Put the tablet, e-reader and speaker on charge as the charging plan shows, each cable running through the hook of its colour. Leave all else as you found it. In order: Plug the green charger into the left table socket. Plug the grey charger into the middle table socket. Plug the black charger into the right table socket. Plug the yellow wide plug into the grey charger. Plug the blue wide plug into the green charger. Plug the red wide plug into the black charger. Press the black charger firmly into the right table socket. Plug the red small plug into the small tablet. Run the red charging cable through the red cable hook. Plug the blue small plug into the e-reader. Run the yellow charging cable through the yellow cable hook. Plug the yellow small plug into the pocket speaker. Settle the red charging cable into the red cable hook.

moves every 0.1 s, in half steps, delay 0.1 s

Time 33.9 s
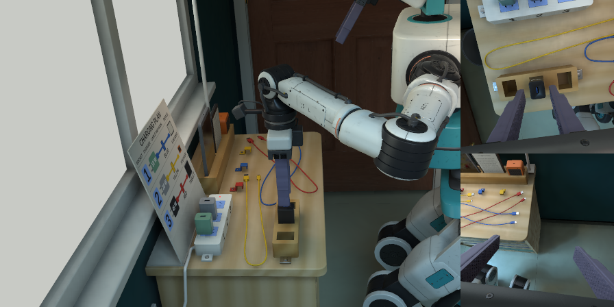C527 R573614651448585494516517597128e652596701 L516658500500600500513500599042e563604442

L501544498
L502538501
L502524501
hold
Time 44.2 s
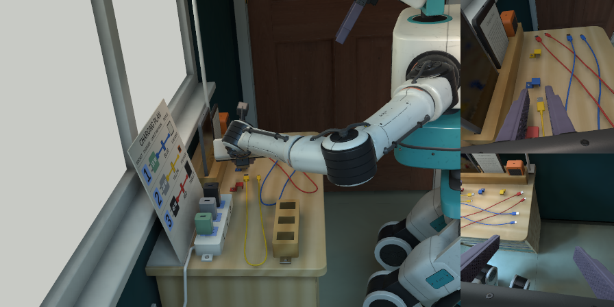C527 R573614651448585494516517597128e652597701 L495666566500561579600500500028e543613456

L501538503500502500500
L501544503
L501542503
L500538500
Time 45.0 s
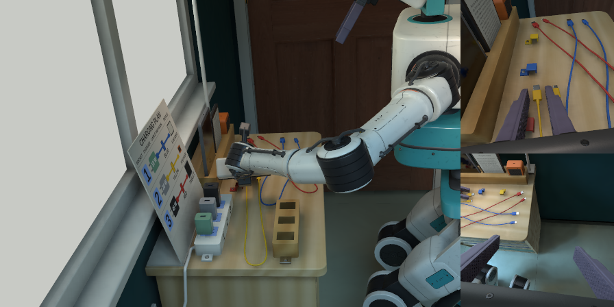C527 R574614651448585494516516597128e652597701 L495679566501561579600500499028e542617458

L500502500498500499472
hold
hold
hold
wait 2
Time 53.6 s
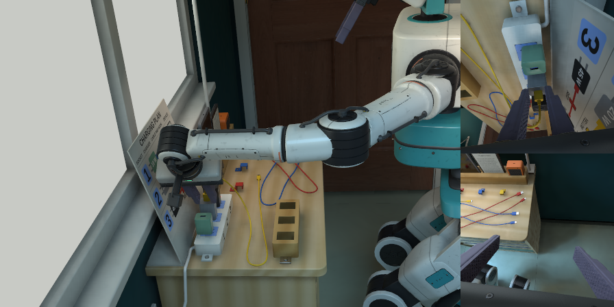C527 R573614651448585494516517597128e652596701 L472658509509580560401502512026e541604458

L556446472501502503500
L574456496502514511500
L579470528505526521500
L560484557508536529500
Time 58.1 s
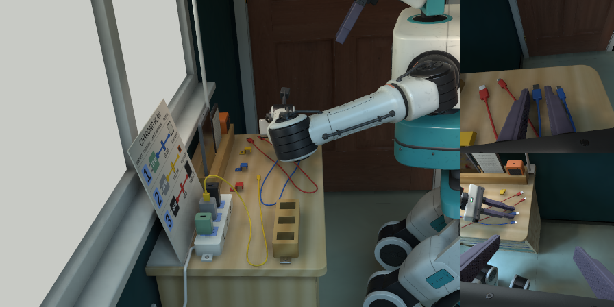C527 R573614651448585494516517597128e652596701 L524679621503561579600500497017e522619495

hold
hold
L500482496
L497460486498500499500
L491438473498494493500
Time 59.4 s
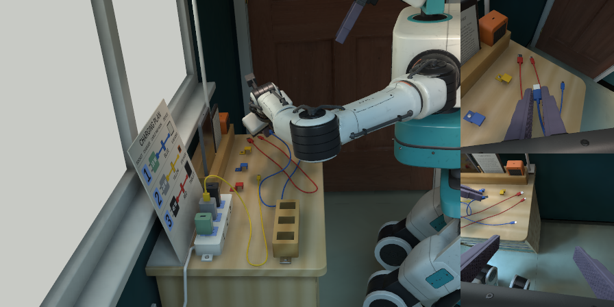C527 R573614651448585494516517597128e652597701 L513659592503566575581455536014e532608470

L473480415492460452500
L475482414492458454500
L477482414493458457500
L480482413493458457500
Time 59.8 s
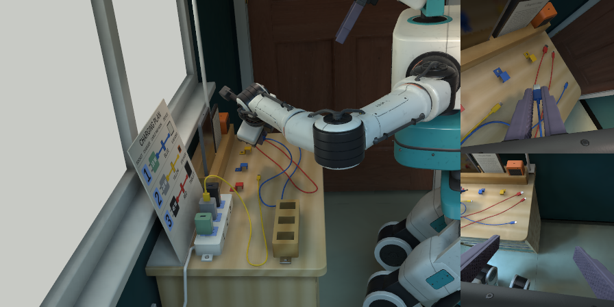C527 R573614651448585494516517597128e652597701 L506654573504569573545434560014e541606458

L482484412492458454500
L482484412492458454500e537490471
L481484414491458456500e533488476
L481486414491458456500
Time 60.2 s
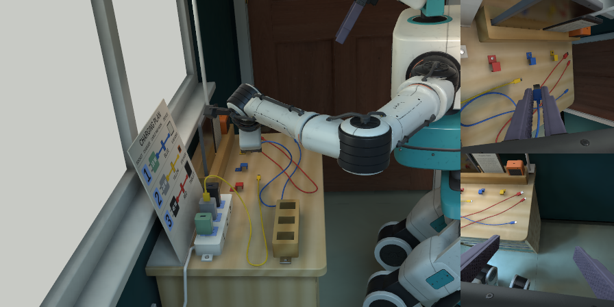C527 R573614651448585494516517597128e652597701 L502650554504571570499430571014e549605450

L480488413491456456500
L475492414492456459500
L470496416492456459500
L467502417490456458500
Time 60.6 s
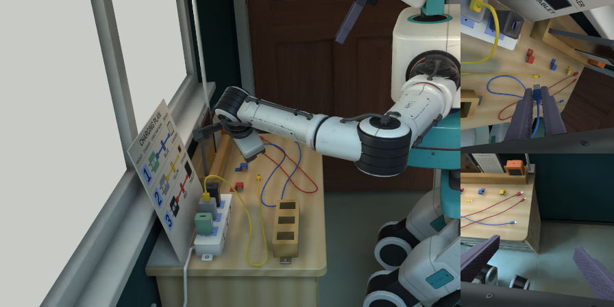C527 R573614651448585494516517597128e652596701 L497647534505574567453443567014e555604446

L463506417490454458500
L459510416490454460500
L457512417489454462500
L456514419489454462500
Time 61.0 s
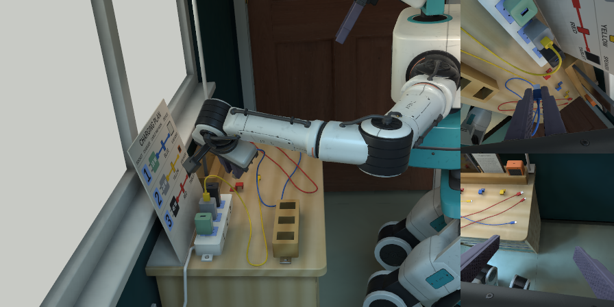C527 R573614651448585494516517597128e652596701 L489648515507576564417468546014e555604447

L456514423491456462500
L454518442492466471500e461490530
L450524464494478483500e454492536
L454524485497488492500e459494536
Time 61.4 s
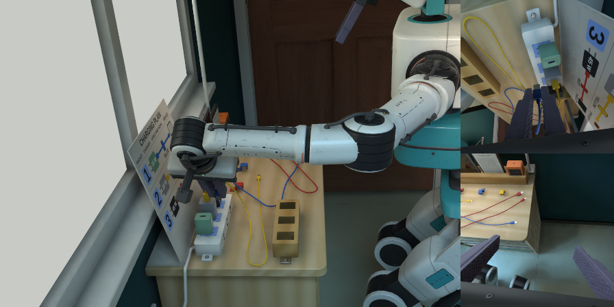C527 R573614651448585494516516597128e652596701 L479651499508578562402496518014e548603451

L464522499e467502530
L478512502e480502518
hold
hold
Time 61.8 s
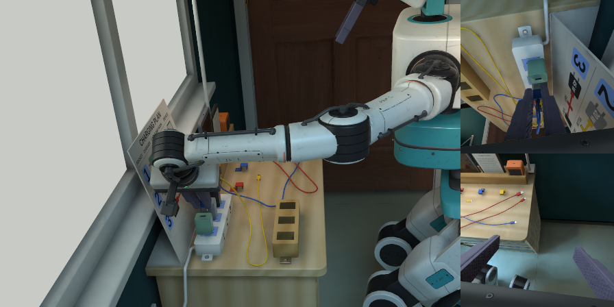C527 R573614651448585494516517597128e652596701 L472656497509579561401500513014e541603458

hold
L497506503487504518500
L494510504476508534500
L497510503482506525500
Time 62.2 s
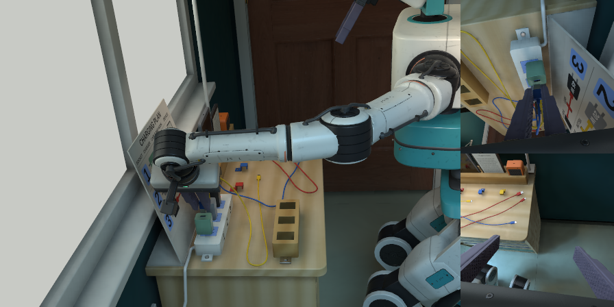C527 R573614651448585494516516597128e652596701 L471656498504582557401495515014e543603456

L497510501495502509500
L499510502
L503508503
L505508504
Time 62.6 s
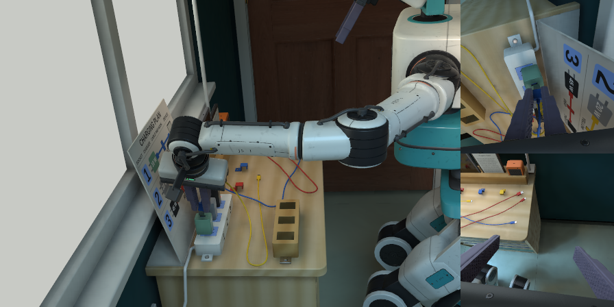C527 R574614651448585494516517597128e652596701 L471658498496586551403485518014e547603452

L507508503
L512508502
L513508499501500496500
L508510495509500488500
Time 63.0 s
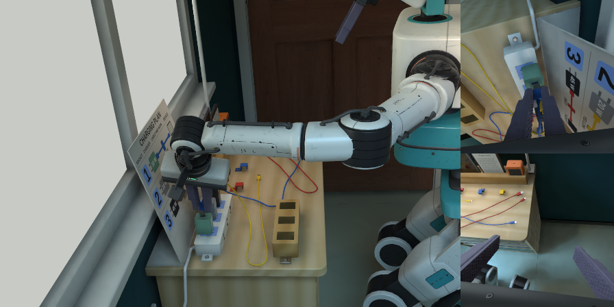C527 R574614651448585494516517597128e652596701 L471658499495586551403484518014e549603451

L501510492519502479500
L495512492522502476500
L492514493519500477500
L492516493512500485500
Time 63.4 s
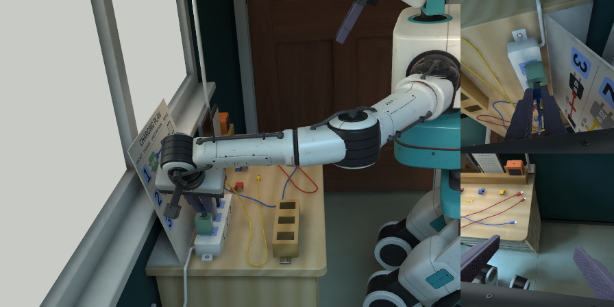C527 R574614651448585494516517597128e652596701 L472658498505577563402493517014e543604456

L493518495503500493500
hold
hold
L495506496
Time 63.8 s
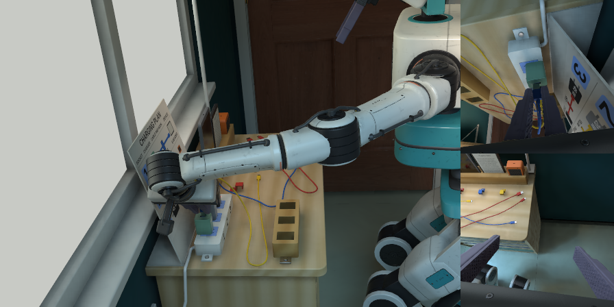C527 R574614651448585494516517597128e652596701 L471658497511572568401499517014e537606462

L497496497
L500488500497494501500
L505482504499492502500
L505488504500494500500
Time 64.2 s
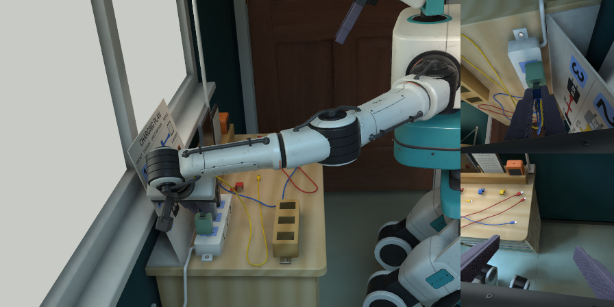C527 R573614651448585494516517597128e652596701 L471657497510574567401500515014e539605460

hold
hold
hold
L498506499482500514500
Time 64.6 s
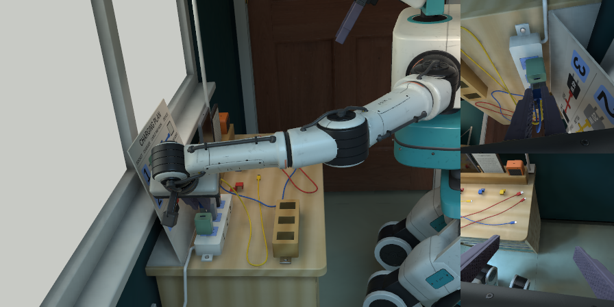C527 R573614651448585494516517597128e652596701 L471656498508574567401500512014e541605458

L496510500465498531500
L496506500466498534500
L496506500482500519500
L499510502
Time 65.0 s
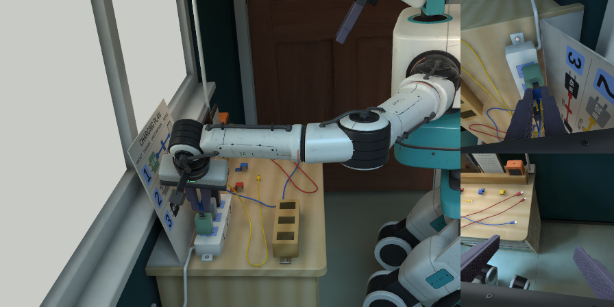C527 R574614651448585494516517597128e652596701 L471657498493585551402484513014e549603451

L502508505
L505504504
L507504505
L507504503
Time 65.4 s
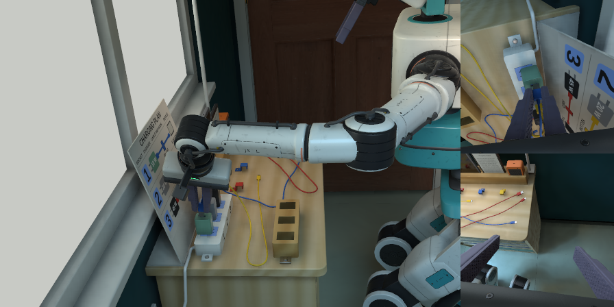C527 R574614651448585494516517597128e652596701 L471658498491586550403482514014e550603450

L511504500
L509504499504500495500
L504506495514500486500
L500508494521502478500
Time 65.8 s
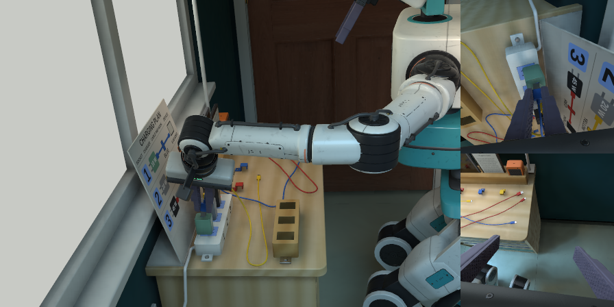C527 R573614651448585494516517597128e652596701 L472658498491586551402482513014e551604449

Re498500499 L497510492524502475500e456500537
L494510493520500480500
L494512493509500486500
L495512496503500493500
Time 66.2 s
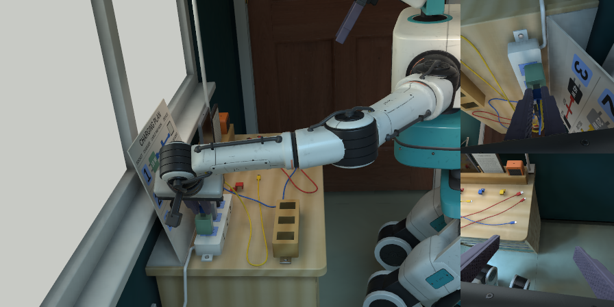C527 R574614651448585494516517597128e652596701 L471659497504575566401496512014e543604456

hold
hold
hold
L498516495
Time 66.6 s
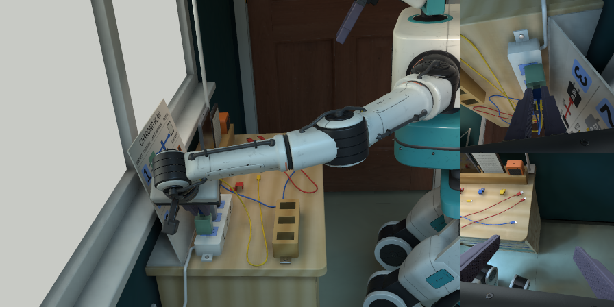C527 R574614651448585494516517597128e652597701 L470659497507573568401498512014e540605459

L498524493
L499530491
L499536491
hold
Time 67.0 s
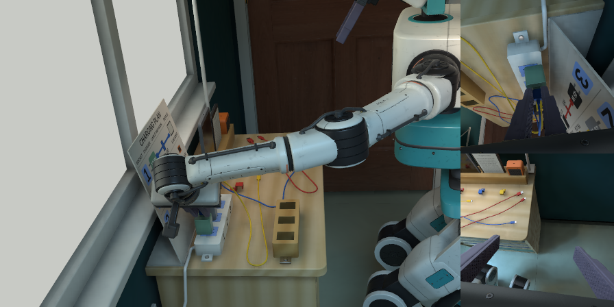C527 R574614651448585494516517597128e652596701 L470661497507572569401498512014e540606459

L498526493
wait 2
L498514493492500499512
L498504493
L498502493
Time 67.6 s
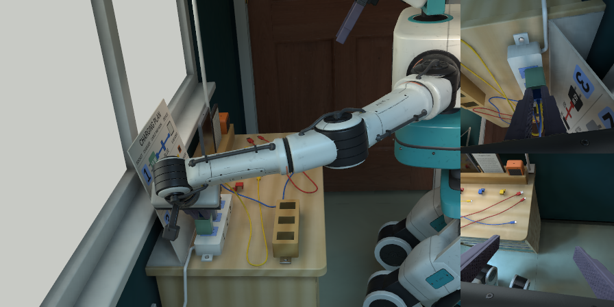C527 R574614651448585494516517597128e652597701 L470661497507573568401498512014e540606459

hold
hold
L498496499
L498484489
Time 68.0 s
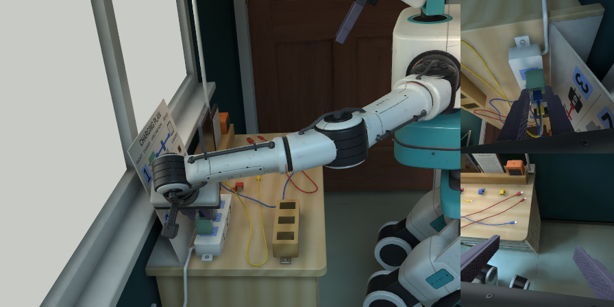C527 R573614651448585494516517597128e652597701 L470661496507574567401499512026e540606459

L503468475
L529456468
L556452470499500502500
L572458495502508511500
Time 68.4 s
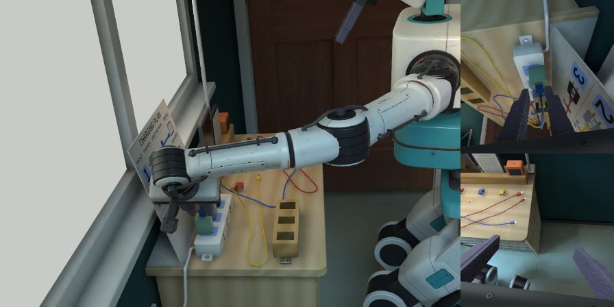C527 R573614651448585494516517597128e652596701 L473655492507575566401499512026e543604456

L577468527503518520500
L563478560501528530500
L542488587504538540500
L530496601504542544500
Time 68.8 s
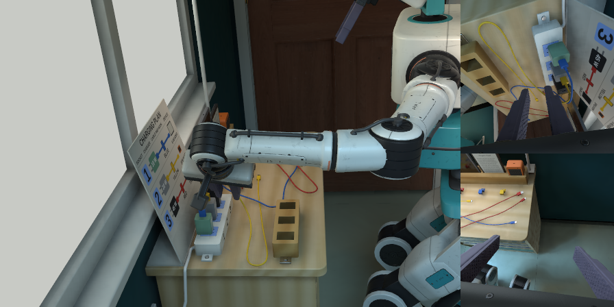C527 R574614651448585494516517597128e652596701 L488648496503575566404483523026e560605443

L529498605504542546500
L527498604504542546500
L524502605504540546500
L522508607501540548500
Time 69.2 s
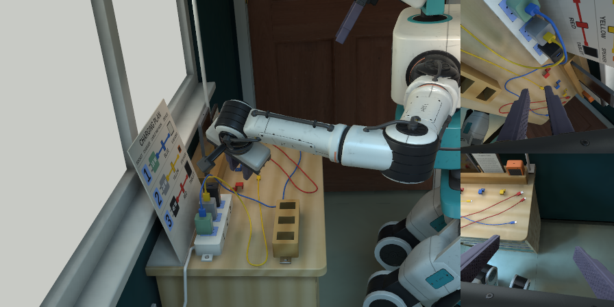C527 R574614651448585494516517597128e652596701 L495647519498574567428452550026e564605442

L518510605499540547500
L515514606499540547500
L513518607499540549500
L513518607497540548500
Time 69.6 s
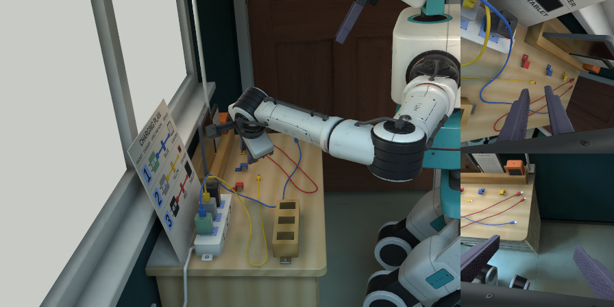C527 R573614651448585494516516597128e652596701 L499649542492572569468433567026e559605444

Re498500499 L513518607497538548500e448494536
L511520607497538548500e443492543
L509518606496538550500e440494550
L506520607496538550500
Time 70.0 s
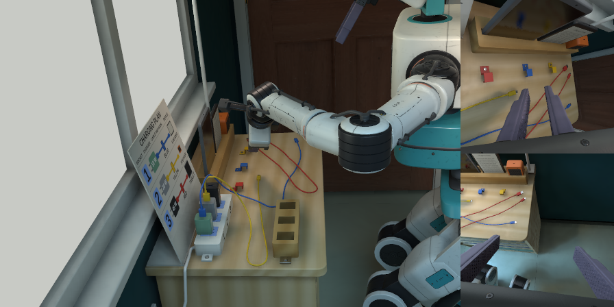C527 R573614651448585494516516597128e652597701 L502653566487570570515431571026e547604453

L504520608494536549500
L497522608494536549500
L493524609492536550500
L491526608490534550500
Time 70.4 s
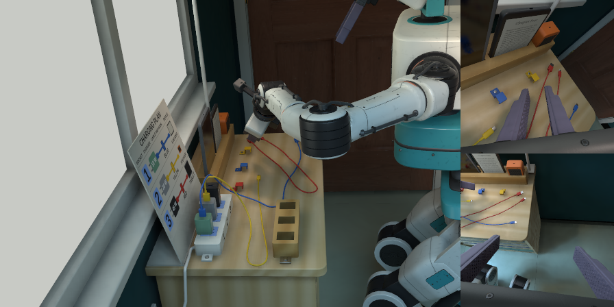C527 R574614651448585494516516597128e652597701 L503657590482567572558448563026e533605468

L489524609492534550500
L485524606492534548500e462506601
L486522598491530546500
L489518575492522538500
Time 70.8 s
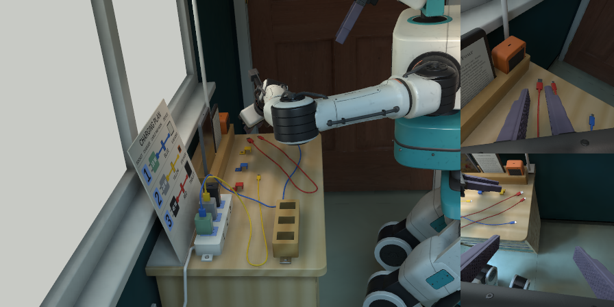C527 R573614651448585494516516597128e652597701 L502663614477564574587479545026e522606490

L492514550495516526500
L492506527
L495502509500502504500
hold
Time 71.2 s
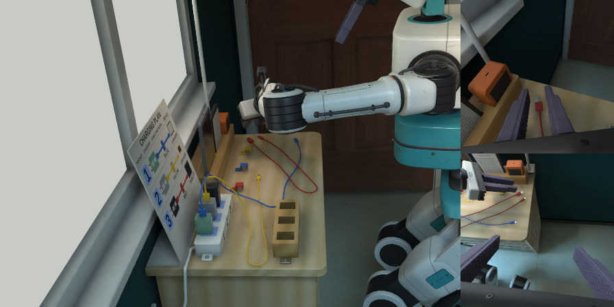C527 R573614651448585494516516597128e652597701 L500665626474562574594499533026e520607503

hold
L498520499
L498542499
L498548499500498500500
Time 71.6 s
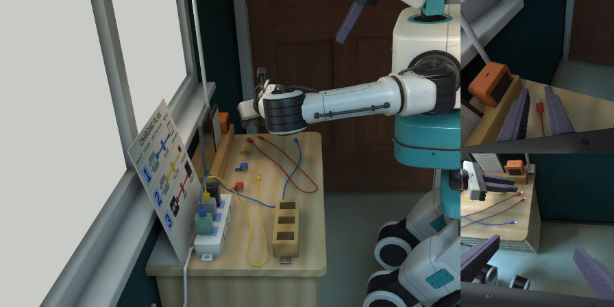C527 R574614651448585494516517597128e652597701 L500667626474561575594500533026e520609502

L500542500
L500538500
L500532500
L500518500
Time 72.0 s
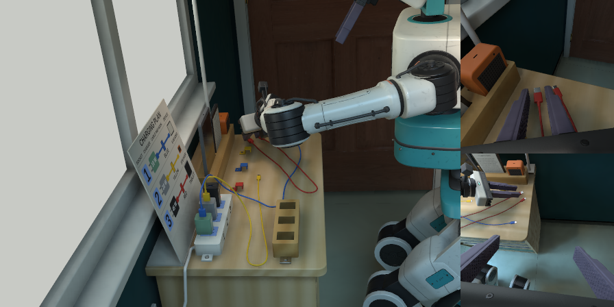C527 R573614651448585494516517597128e652597701 L500677626473561574594500534026e520616503

hold
hold
L498502499498500499473
hold
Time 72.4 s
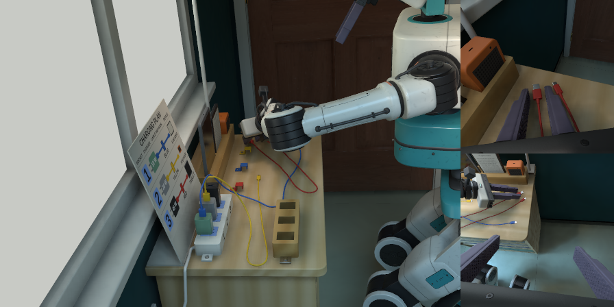C527 R573614651448585494516517597128e652597701 L500679626473561574594500534026e521618503

L500502500500500500500
hold
hold
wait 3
L504484495e498482493
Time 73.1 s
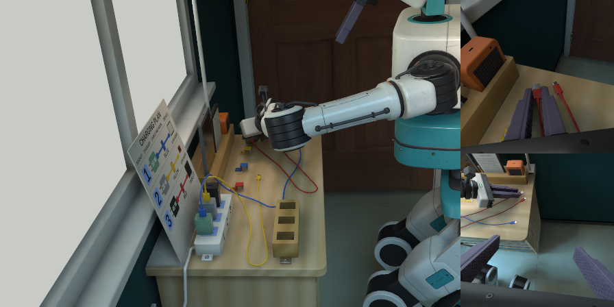C527 R573614651448585494516517597128e652597701 L500679626473561574594500534014e521617503

L509462486e498466482
L514440473500496494500
L517434461502490484500
L513444443505480470500
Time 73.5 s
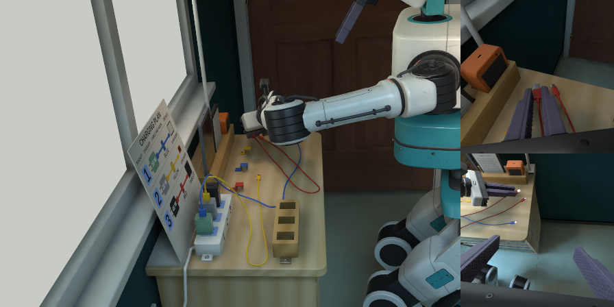C527 R573614651448585494516517597128e652597701 L501671623473562574594498535014e521612500

L510458429507470458500
L510470423508466452500
L508474424508466450500
Re500500500 L506478423508464450500e531486430
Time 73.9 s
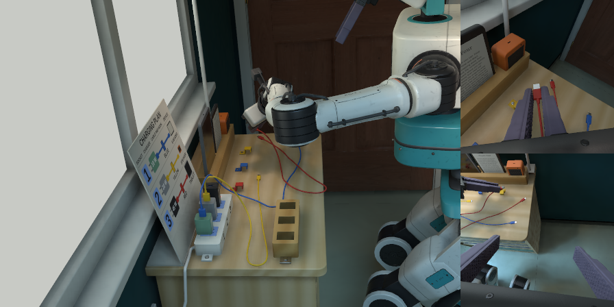C527 R573614651448585494516517597128e652597701 L504661608477566572580471553014e524607485

L503480424508462450500e534488432
Re503496499 L501482425507462449500e536492439
L499484425505462448500e537496441
L495486423504462450500e539496448
